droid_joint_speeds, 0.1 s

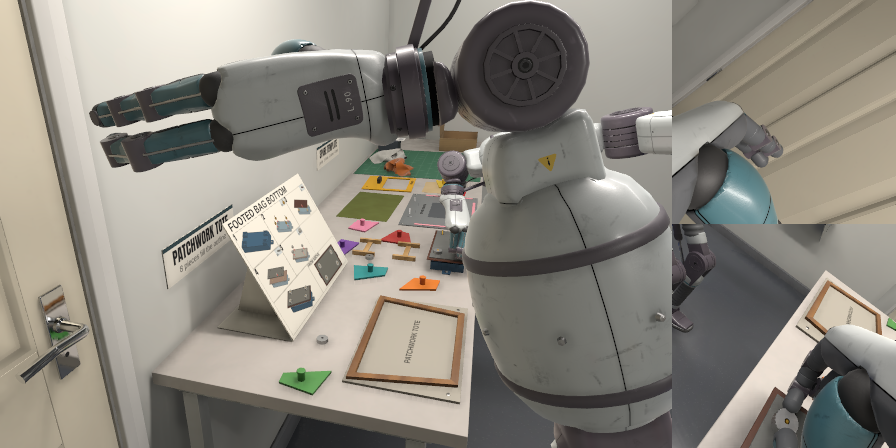R joints 83 69 -75 70 121 -80 -102, 630 -567 48, -1 -2 -100, -9 100 -2, 7, tips 24 38 132, 27 76 134, 8 55 84. L joints 68 24 2 114 11 -81 107, 839 366 587, 89 -45 -9, -43 -88 19, 119, tips 21 14 152, 30 -130 154, 6 -130 154. Torso joints 484. Base. Camera 608 736 636, 26 -89 -36, -96 -28 -1

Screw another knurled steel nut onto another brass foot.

[-0.32, 0.51, 0.06, 0.74, -0.06, 1.54, 1.79, 1.00, 0.000, 0.000, 0.000, 0.000, 0.000, 0.000, 0.000, 0.000, -0.012, 0.00, 0.00, 0.00, 0.00, 0.00, 0.00, 0.00, 0.00, 0.000, 0.000, 0.000, 0.000, 0.000, 0.000, 0.000, 0.000, 0.000, 0.000, 0.000, 0.000, 0.00]
